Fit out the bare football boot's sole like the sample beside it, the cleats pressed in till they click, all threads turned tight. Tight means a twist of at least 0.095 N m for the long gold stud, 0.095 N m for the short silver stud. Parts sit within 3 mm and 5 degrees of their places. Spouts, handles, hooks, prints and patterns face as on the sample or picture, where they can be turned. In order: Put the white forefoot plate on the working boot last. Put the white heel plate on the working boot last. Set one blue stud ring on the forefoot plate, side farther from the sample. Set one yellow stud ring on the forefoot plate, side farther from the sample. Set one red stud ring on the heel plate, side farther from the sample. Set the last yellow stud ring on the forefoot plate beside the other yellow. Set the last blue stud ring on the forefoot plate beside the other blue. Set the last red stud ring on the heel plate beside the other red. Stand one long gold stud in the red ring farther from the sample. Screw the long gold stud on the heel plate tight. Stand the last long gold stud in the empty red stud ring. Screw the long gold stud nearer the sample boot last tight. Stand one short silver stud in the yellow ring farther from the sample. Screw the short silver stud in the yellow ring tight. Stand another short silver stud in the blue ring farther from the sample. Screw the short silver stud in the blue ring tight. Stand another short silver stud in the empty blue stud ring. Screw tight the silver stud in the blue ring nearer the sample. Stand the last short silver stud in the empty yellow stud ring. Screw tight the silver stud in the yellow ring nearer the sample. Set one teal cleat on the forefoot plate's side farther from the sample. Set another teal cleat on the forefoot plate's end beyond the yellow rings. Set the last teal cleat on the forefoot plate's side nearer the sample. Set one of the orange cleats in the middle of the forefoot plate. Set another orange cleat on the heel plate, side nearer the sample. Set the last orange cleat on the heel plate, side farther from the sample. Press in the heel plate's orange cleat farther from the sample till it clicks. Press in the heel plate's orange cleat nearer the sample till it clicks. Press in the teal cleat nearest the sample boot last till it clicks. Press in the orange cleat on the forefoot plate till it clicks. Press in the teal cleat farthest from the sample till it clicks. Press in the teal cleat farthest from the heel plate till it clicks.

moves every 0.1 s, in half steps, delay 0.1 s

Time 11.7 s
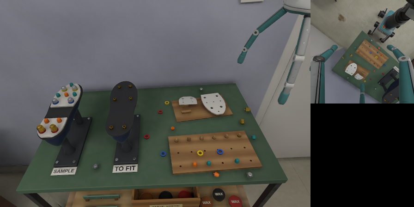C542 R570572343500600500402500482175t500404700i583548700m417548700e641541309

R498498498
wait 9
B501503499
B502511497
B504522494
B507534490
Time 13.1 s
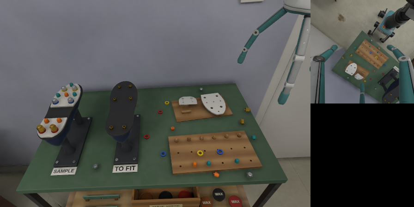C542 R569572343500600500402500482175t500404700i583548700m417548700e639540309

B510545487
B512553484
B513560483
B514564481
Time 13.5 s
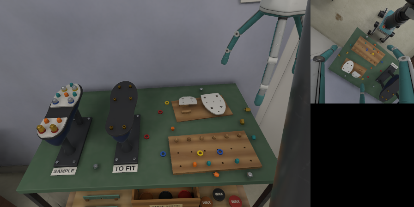C542 R556572342500600500401500486175t500404700i583548700m417548700e624540306

B515567480
B515567480
B515567481
B514564481
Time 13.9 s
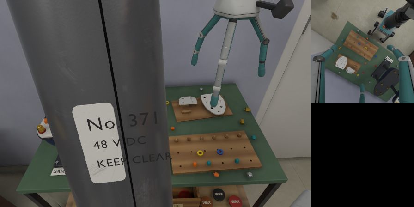C542 R534572342500600500400500491175t500404700i583548700m417548700e601540302

B513559482
B511552485
R504498496 B509544488
B507535490
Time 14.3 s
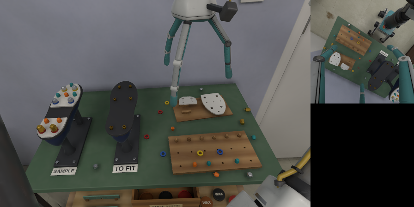C542 R515572343500600500400500496175t500404700i583548700m417548700e581541300

B505524493
B503513496
hold
hold
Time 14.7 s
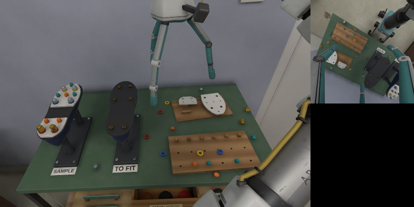C542 R506572344500600500400500499175t500404700i583548700m417548700e572541299

hold
hold
hold
hold
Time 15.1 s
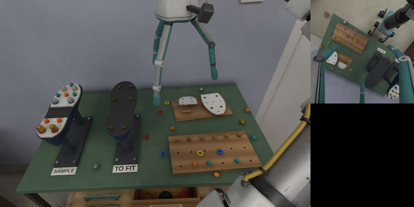C542 R508572344500600500400500499175t500404700i583548700m417548700e573541299

hold
hold
hold
R500498500
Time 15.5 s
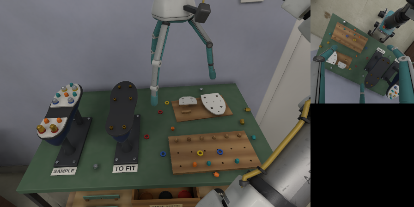C542 R507572344500600500400500499175t500404700i583548700m417548700e572541299

R510504512500496500500t500506500i495497500m505497500
R521512527500492500500t500512500i490494500m510494500
R531522539500480500500t500512500i490494500m510494500
R536530545500468500500t500511500i491495500m509495500
R538534547500458500500t500511500i490495500m510495500
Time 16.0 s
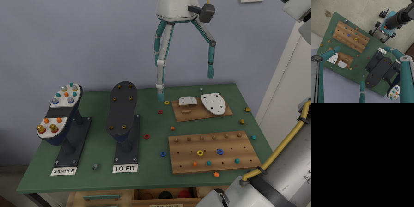C542 R510574348500600500400500495156t500416700i573542700m427542700e573542300

R540538549502452500500t500511500i491495500m509495500
R540542549502450500500t500511500i491495500m509495500
R538544549502450500500t500504500e516532509
R538544549500450498500t500519500i476486500m524486500
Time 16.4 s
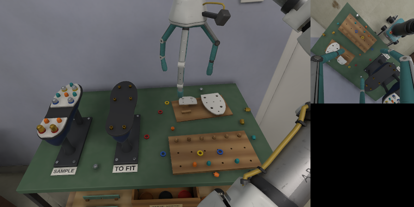C542 R517580356499600500404499470129t500430700i561536700m439536700e575548302

R538544549500450498500t500503500i498499500m502499500
R538546547502450498500t500510500i489493500m511493500
R538546549502450500500t500492499i510505499m490505499
R538544547502450500500
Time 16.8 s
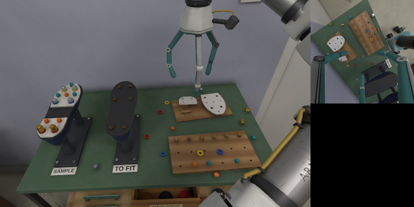C542 R523587364500600499416500445104t500440700i550529700m450529700e577552304

R538544547500450500500
R538546547500450500500
R538546549502450500500
R538544549502450500500
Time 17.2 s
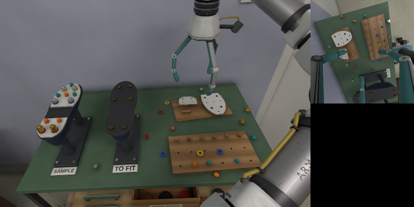C542 R530595372500600499434499424118t500435699i557532699m443532699e578557306

R538544549502448498500
R538544547502448498500
R538546547502450498500e500520512
R538546547502450500500
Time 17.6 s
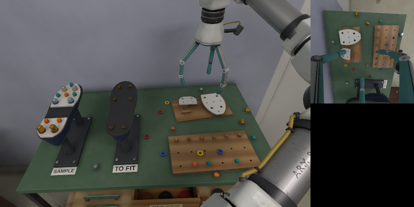C542 R536603380500600500458499409118t500435699i557532699m443532699e578561308

R538546547500450500500
R536546547500450500500
R536548545500450500500
R535550541502452500500
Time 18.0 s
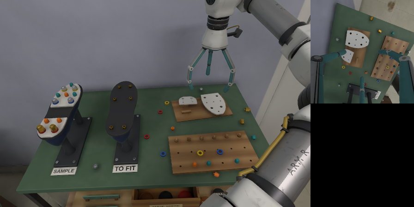C542 R543610388500600499485499401118t500435699i557532699m443532699e578564310

R531552539502456500500
R527552533502468498500
R521550527
R513534516
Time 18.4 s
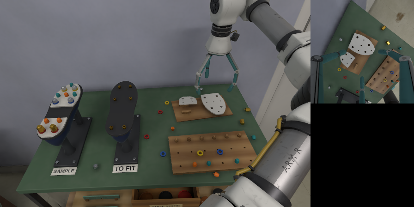C542 R548619395499600499509499400118t500435699i557532699m443532699e577568313

R506518506
hold
hold
hold
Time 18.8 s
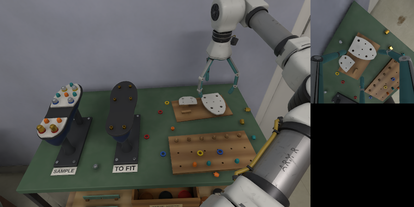C542 R550624397500600500512500401118t500435699i557532699m443532699e577570314

hold
hold
R494494496
hold
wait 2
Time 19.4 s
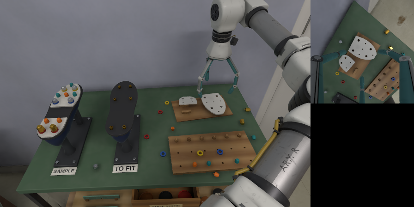C542 R550624397500600500512500401118t500435699i557532699m443532699e577570314

hold
R502488502
R508486506
R516520515
R521564521
R523602521e504542512
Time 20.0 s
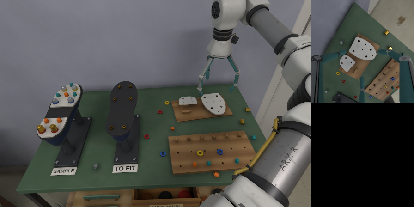C542 R551623398500600500512500401118t500435699i557532699m443532699e577569314

R521614519e506544508
R514596510
R506574504
R500546500
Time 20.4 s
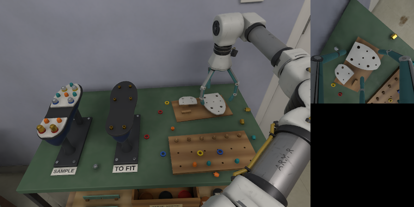C542 R554639401500600499512499401118t500435699i557532699m443532699e578575315

hold
hold
hold
hold
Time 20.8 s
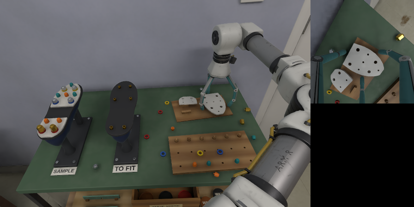C542 R555646402500600500512500401118t500435699i557532699m443532699e578578315

R498498500500500502500
R498498502
hold
hold
hold
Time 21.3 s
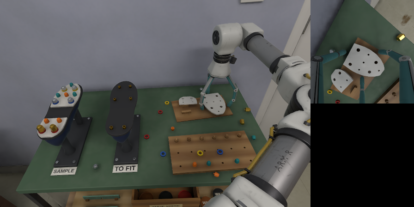C542 R555646402499600500512500401118t500435699i557532699m443532699e578578315

hold
Rt500506500i495498500m505498500
hold
Rt500506500i495497500m505497500
Rt500506500i495497500m505497500
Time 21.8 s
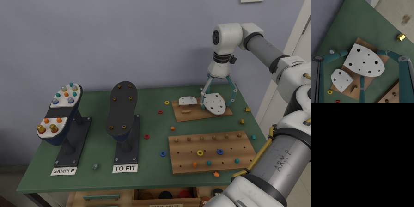C542 R555646402499600500512500401108t500440699i552530699m448531699e578578315

Rt500506500i495497500m505497500
Rt500506500i495497500m505497500
Rt500502500i498499500m502499500
Rt500506500i492495500m508495500
Rt500510500i486492500m514492500
Rt500512499i484491499m516491499
hold
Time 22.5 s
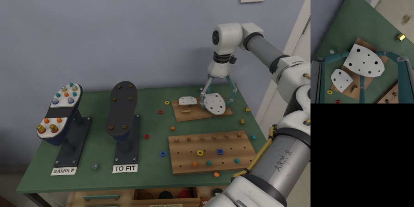C542 R555646402499600500512500401097t500446699i548528699m452527700e578578315

Ri484491499
Rt500510500m516492499
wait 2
R498494498
R498488498
R498480498
R498472498500498500500i483492499
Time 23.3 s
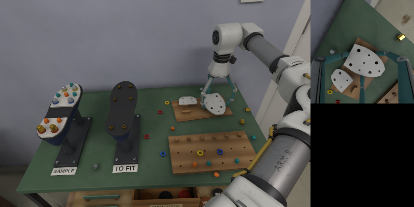C542 R555646402499600500512500401097t500447699i549528699m452528699e578578315

R496462498500494500500
R490454496500488500500
R480450493502478500500
R470452489500466500500
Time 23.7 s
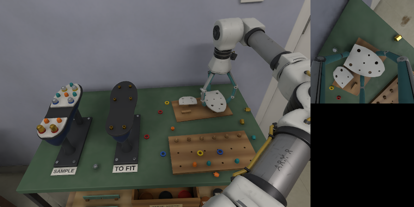C542 R554641402499600500515500401097t500447699i548528699m452528699e578576316

R462456489500456500500
R456458488500452500500i483493499m517493499
R452460486500450500500
R451462484500448500500
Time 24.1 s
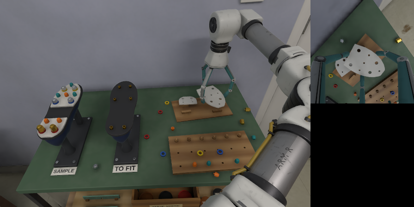C542 R549634401499600500535500406097t500447699i548528699m452528699e577574316

R451464484500448500500
R449464484500448500500
R449466484500450500500e486484510
R449466484500450500500
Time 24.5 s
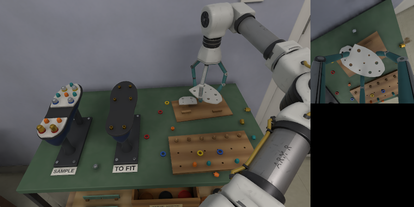C542 R542629399499600500560500420097t500447699i548529699m452528699e575572317

R449466484500450500500
R449466484500448500500
R449468484500448500500
R449466484500448500500
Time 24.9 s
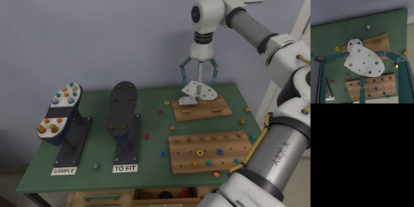C542 R534624397499600500580500440097t500447699i548529699m452528699e573569318

R447466484500450500500
R447466484500450500500
R447468484500450500500m517494499
R447468484500448500500
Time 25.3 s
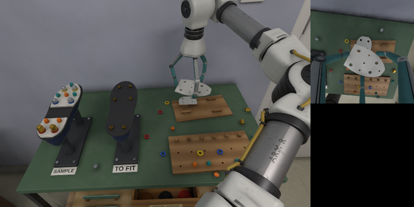C542 R526619395500600499593500464097t500447699i548529699m452528699e570567320

R447468484500448500500
R447470484500448500500
R447472484500450500500e480486511
R445474484500450500500
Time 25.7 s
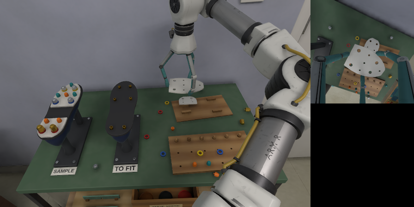C542 R518614393500600499600500493097t500448699i549529700m453529700e567565322

R445476484500450500500
R445476482500448500500
R445476482500448500500
R443478482500448502500
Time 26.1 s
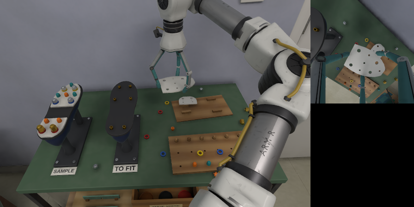C542 R509611390500600500598500521097t500448699i549529700m453529700e563562324

R443482482500450502500
R441484482500450500500
R443484482500450500500
R441484482500448500500i483493499e471490515
